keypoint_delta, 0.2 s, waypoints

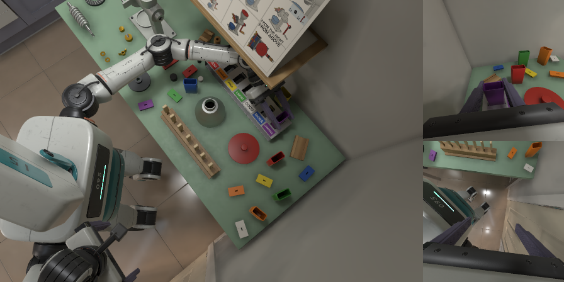R -232 735 -105, 0 100 0, 59 0 -80, 128. L 263 953 300, 54 47 -70, -79 0 -61, 52. Camera 1063, 0 97 23, 100 0 0

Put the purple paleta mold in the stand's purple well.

R500500500500500500500500500 L500515500504500503496500497
